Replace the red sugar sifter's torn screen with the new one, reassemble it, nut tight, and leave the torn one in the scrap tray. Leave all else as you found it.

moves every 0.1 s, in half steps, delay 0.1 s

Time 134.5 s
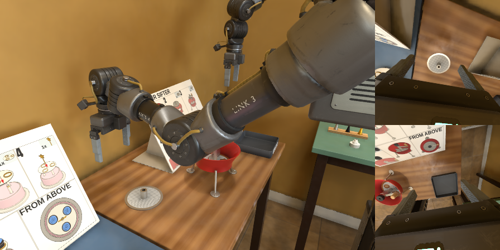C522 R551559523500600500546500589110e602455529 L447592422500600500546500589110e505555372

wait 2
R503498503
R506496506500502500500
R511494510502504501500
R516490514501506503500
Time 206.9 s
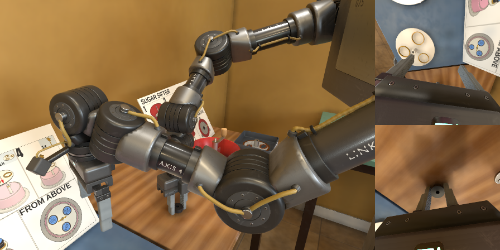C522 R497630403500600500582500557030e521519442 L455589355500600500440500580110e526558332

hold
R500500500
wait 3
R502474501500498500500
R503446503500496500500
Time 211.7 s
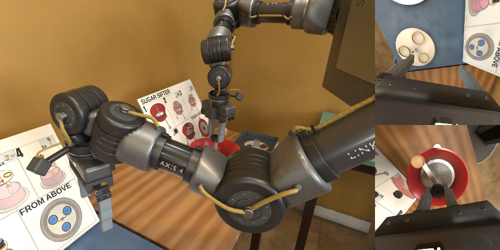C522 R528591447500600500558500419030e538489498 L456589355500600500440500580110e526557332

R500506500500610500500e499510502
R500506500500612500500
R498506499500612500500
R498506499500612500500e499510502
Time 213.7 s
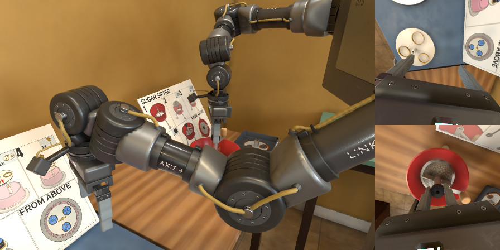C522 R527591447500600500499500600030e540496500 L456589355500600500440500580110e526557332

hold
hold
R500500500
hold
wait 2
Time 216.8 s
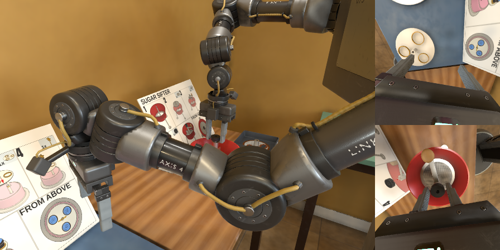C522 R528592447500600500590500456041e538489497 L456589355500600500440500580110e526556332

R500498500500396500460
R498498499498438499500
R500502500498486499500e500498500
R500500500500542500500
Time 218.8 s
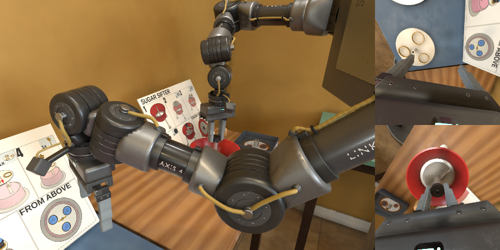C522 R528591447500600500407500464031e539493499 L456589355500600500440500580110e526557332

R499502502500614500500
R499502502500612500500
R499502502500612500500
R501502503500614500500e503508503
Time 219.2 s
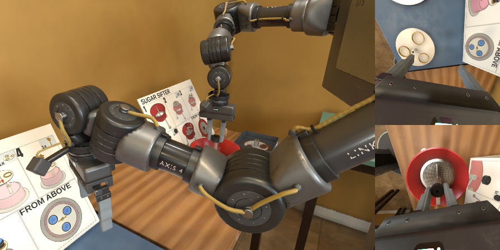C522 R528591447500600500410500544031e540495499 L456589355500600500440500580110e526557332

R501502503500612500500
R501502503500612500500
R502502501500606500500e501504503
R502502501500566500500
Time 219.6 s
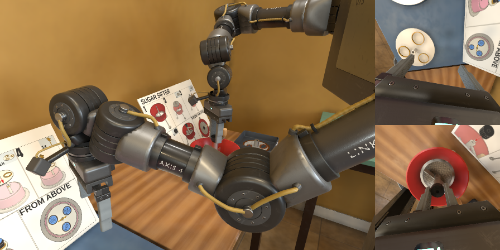C522 R527592447500600500473500596031e540497500 L455589355500600500440500580110e526557332

hold
R502502501500504500500
hold
hold
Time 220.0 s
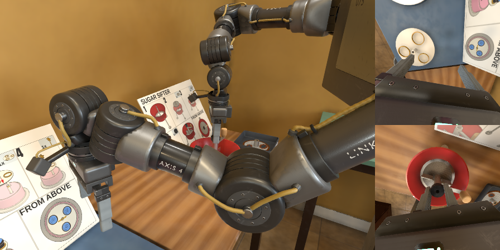C522 R527592447500600500502500600031e540496500 L455589355500600500440500580110e526557332

R502502501500496500510
R502502501500486500500
R502502501500450500500
R500502500500410500500
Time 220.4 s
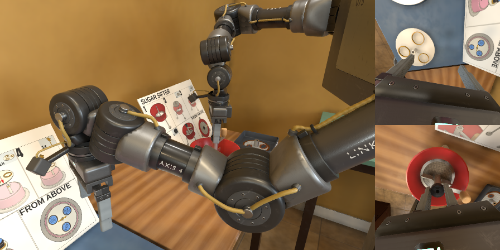C522 R528592447500600500499500600035e540496500 L455589355500600500440500580110e526557332

R500500500500392500500e498492499
R500498500500388500500
R500498500500388500500
R501500498500388500500e496488499
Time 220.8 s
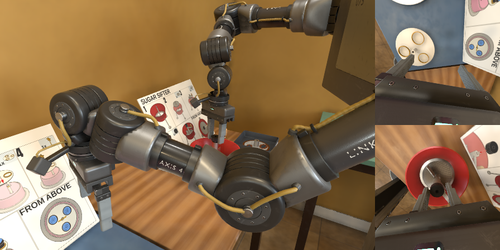C522 R528592447500600500432500573041e540496500 L455589355500600500440500580110e526557332

R500500500500390500500
R500498500500388500500
R500500500500388500500
R500500500500388500500e498492499
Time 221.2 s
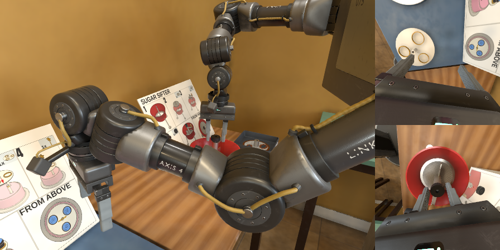C522 R528592447500600500400500500041e539494499 L456589355500600500440500580110e526557332

R500500500500388500500
R500498500500388500500
R501500498500388500500e497490497 Le502500501
R501500498500388500500
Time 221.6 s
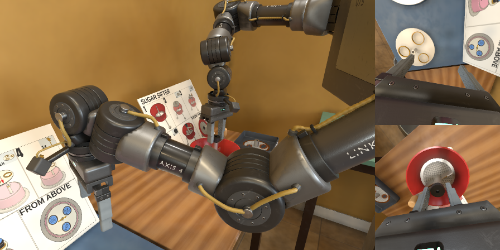C522 R528592447500600500432500426041e539493499 L456589355500600500440500580110e526557332

R500500500500388500500
R500500500500388500500
R500498500500388500500e497488497
R500498500500386500500
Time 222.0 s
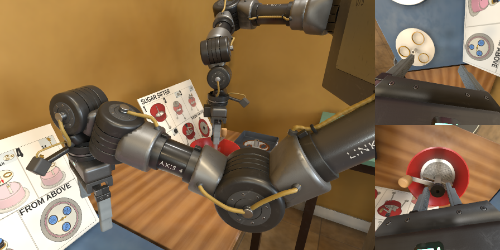C522 R528592447500600500508500400041e538491498 L456589355500600500440500580110e526557332

R500500500500388500500
R500500500498388499500e500492500
R500500500498388499500
R502500501500388500500
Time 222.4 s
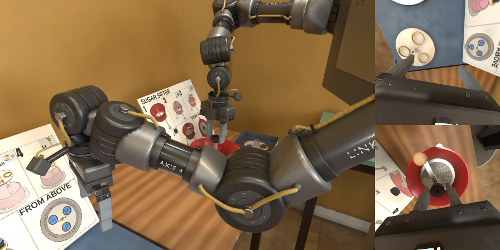C522 R528592447500600500579500439041e538489497 L456589355500600500440500580110e526557332

R500500500499390502500e499492497
R500498500500396500460
R500498500500438500500
R501500498500486500500
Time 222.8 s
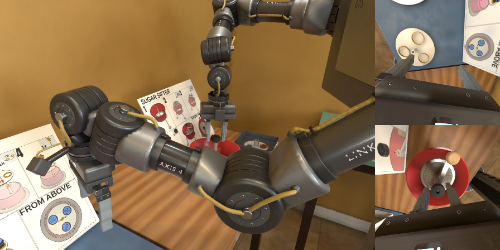C522 R528592447500600500599500514041e537488496 L456589355500600500440500580110e526558332

R500500500500542500500
R500500500500584500500
R500502500500608500500e501504503 Le500498500
R500502500500612500500
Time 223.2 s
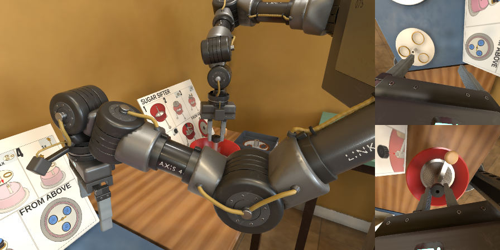C522 R528592447500600500600500493030e538489497 L456589355500600500440500580110e526558332

R500502500500612500500
R500502500500614500500
R500502500500612500500e501506503 Le500498500
R500502500500612500500
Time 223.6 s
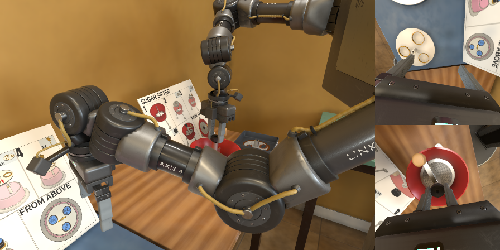C522 R528592447500600500562500422030e538490498 L456589355500600500440500580110e526558332

R500502500500612500500
R500502500500614500500
R499502502500614500500e501504503
R499502502500612500500
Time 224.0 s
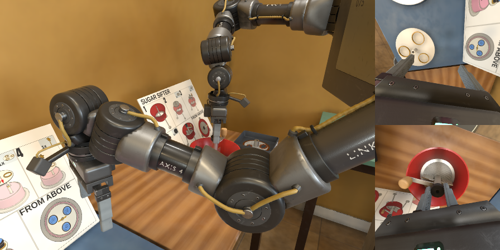C522 R528592447500600500484500401030e539492498 L456589355500600500440500580110e526557332

R499502502500612500500
R499502502500612500500
R499502502500612500500e502506505
R499502502500614500500
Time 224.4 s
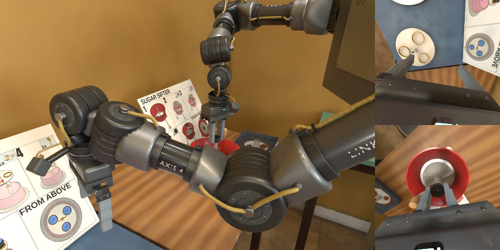C522 R528592447500600500417500445030e539493499 L456589355500600500440500580110e526557332

R499502502500614500500
R499502502500612500500e502504505
R499502502500612500500
R501502503500614500500
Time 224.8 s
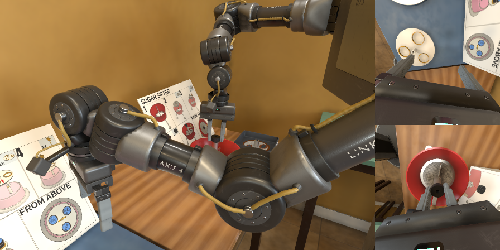C522 R528592447500600500403500524030e540494499 L456589355500600500440500580110e526557332

R501502503500612500500
R501502503500612500500e502506501
R501502503500612500500
R501502503500604500500
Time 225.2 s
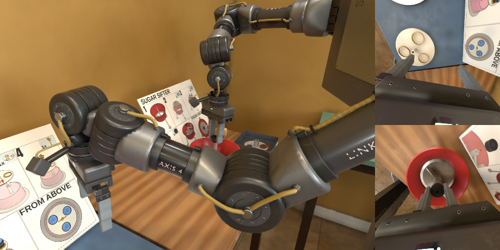C522 R527592447500600500453500588030e540496500 L455589355500600500440500580110e526557332

R502502501500568500500
hold
hold
hold
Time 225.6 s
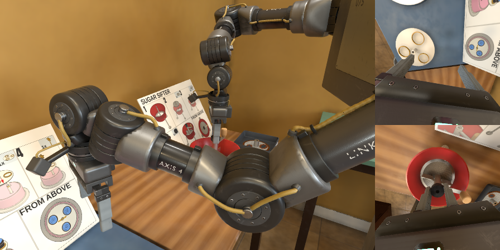C522 R527592447500600500502500600030e541497500 L455589355500600500440500580110e526557332

R502502501500496500511
R502502501500486500500
R502502501500450500500e498492499
R500500500500414500500
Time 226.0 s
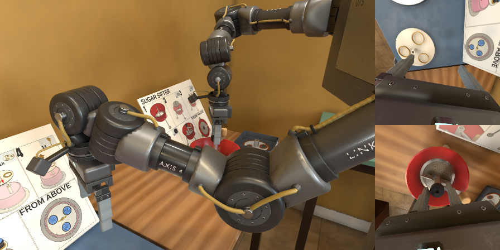C522 R528592447500600500493500600041e541498500 L456589355500600500440500580110e526557332

R498498499500396500500
R500500500500390500500
R500500500500390500500e497492497
R500500500500390500500
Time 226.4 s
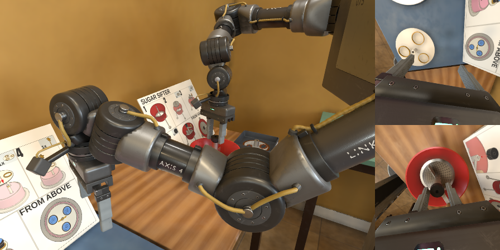C522 R528592447500600500426500568041e540496500 L456589355500600500440500580110e526557332

R501498498500390500500
R500498500500392500500e497488497
R500500500500392500500
R500500500500392500500
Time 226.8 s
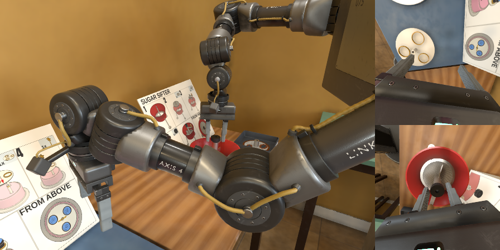C522 R527592447500600500400500494041e540494499 L456589355500600500440500580110e526557332

R502500501499390502500
R500500500499390502500e498488499
R500500500500390500500
R501498498500392500500
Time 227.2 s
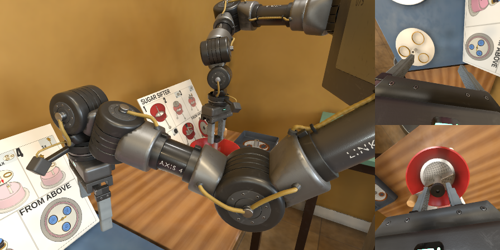C522 R527592447500600500436500423041e539493499 L456589355500600500440500580110e526557332

R501500498500392500500
R500500500500392500500
R500500500500390500500e497490497
R500498500500390500500
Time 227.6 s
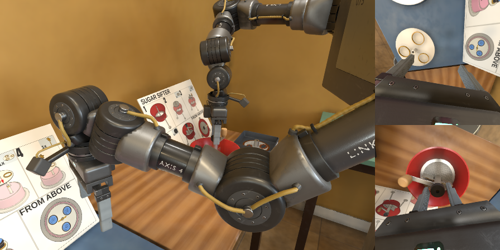C522 R528592447500600500510500401041e539492498 L456589355500600500440500580110e526557332

R500498500500390500500
R500500500500390500500e497488497
R500500500499390502500
R500500500499400502460
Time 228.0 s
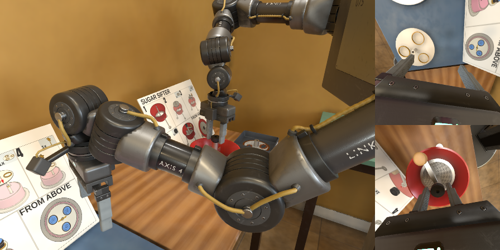C522 R527592447500600500579500439041e538490497 L455589355500600500440500580110e526557332

R502500501500440500500
R500500500500488500500
R501500498500540500500
R501500498498578499500
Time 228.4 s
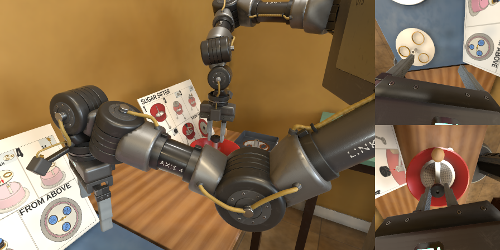C522 R528592447500600500594500466031e538489497 L456589355500600500440500580110e526557332

R500500500498598499500e503504503
R498500499500602500500
R498500499501604498500
R498500499500604500500
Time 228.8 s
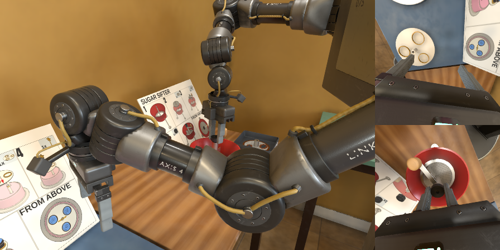C522 R528592447500600500550500414031e538490497 L456589355500600500440500580110e526558332

R498500499500606500500e501504503 Le500498500
R498500499500604500500
R497500501500604500500
R497500501500604500500e502504505
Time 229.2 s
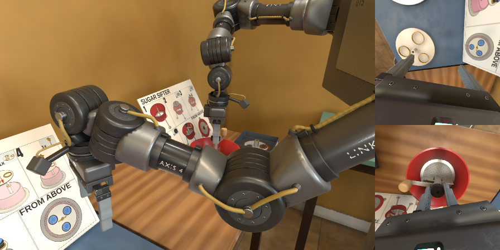C522 R528592447500600500476500403031e538492498 L456589355500600500440500580110e526557332

R497500501500604500500
R497500501500604500500
R499500502500604500500
R499500502500604500500e503506503
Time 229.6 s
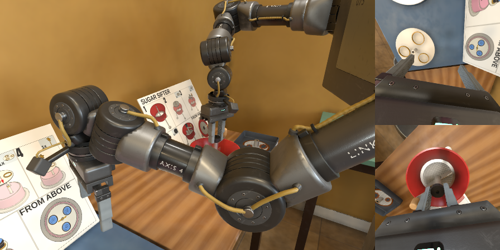C522 R528592447500600500415500447031e539493498 L456589355500600500440500580110e526557332

R499500502500606500500
R499500502500596500500
R499500502500560500500
R499500502500524500500
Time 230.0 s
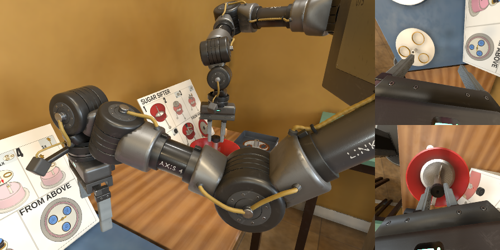C522 R528592447500600500401500515031e540495499 L456589355500600500440500580110e526557332

hold
hold
R501500503500532500500e500496500
R501500503500566500500
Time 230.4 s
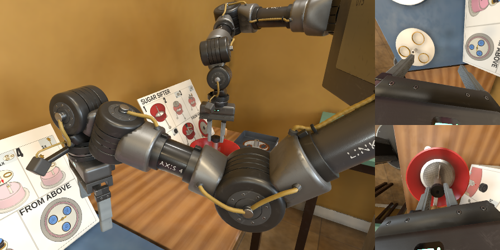C522 R528592447500600500402500522031e540495499 L456589355500600500440500580110e526557332

R501500503500580500500
R500500500500576500500
R500500500500548500500
R498500499500522500500
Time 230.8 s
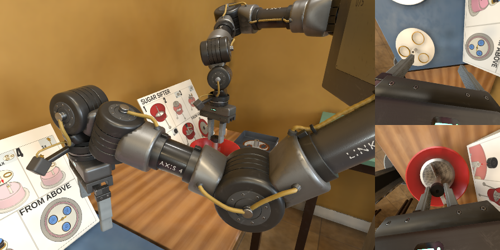C522 R528592447500600500426500567031e540496500 L456589355500600500440500580110e526557332

hold
hold
R500500500500504500519
hold
hold
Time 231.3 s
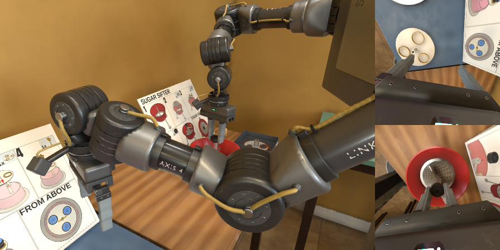C522 R528592447500600500429500570031e540496500 L456589355500600500440500580110e526557332

hold
R500500500
hold
R500498500500500500520
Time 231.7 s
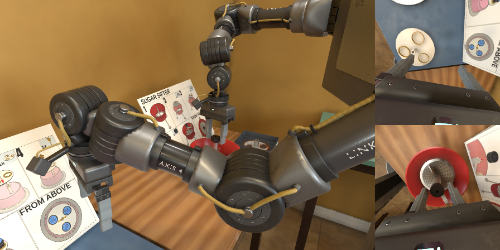C522 R528592447500600500429500571050e540496500 L456589355500600500440500580110e526557332

R500482500
R500462500e499464502
R501438498
R501420498
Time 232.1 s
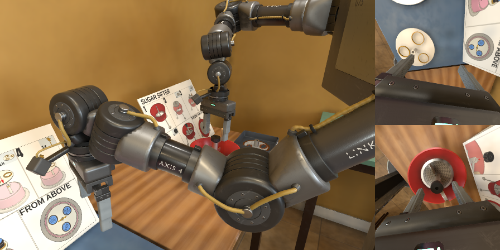C522 R527587447500600500429500571070e540493500 L455589355500600500440500580110e526557332

R501416498e508420503
R502422501e510416497
R502440501e510440497
R500460500e508466501
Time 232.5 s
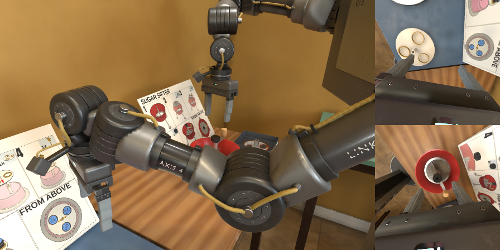C522 R528570447500600500429500571070e542477500 L456589355500600500440500580110e526557332

R498480499
hold
hold
R500500500
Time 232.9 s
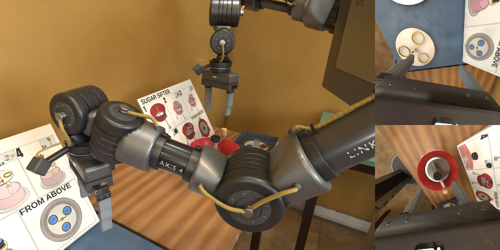C522 R528566447500600500429500571070e543473500 L456589355500600500440500580110e526557332

hold
hold
hold
hold
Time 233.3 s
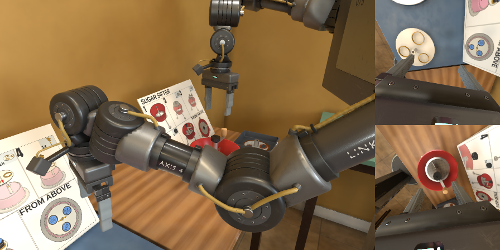C522 R528566447500600500429500571070e543473500 L456589355500600500440500580110e526557332

hold
hold
hold
hold
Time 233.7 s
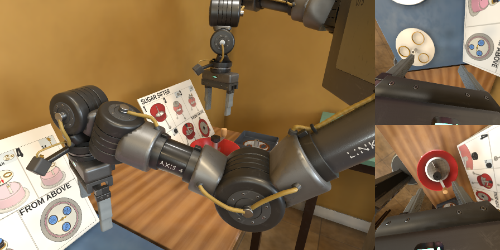C522 R528566447500600500429500571070e543473500 L456589355500600500440500580110e526557332

done
